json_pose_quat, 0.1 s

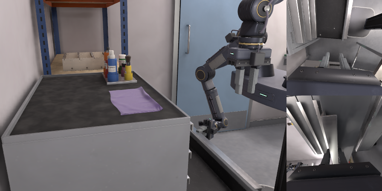R 279 -250 636, 88 47 0, 0 0 -100, 24. L 403 234 1024, 0 0 -100, -100 0 0, 32. Base. Camera 868 829 1216, -24 -93 -29, -97 25 0
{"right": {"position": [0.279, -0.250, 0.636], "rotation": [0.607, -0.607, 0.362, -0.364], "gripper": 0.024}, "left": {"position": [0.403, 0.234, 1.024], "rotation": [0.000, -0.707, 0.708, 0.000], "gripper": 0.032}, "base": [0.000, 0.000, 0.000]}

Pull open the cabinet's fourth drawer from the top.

{"right": {"position": [0.279, -0.248, 0.636], "rotation": [0.609, -0.608, 0.360, -0.360], "gripper": 0.052}}
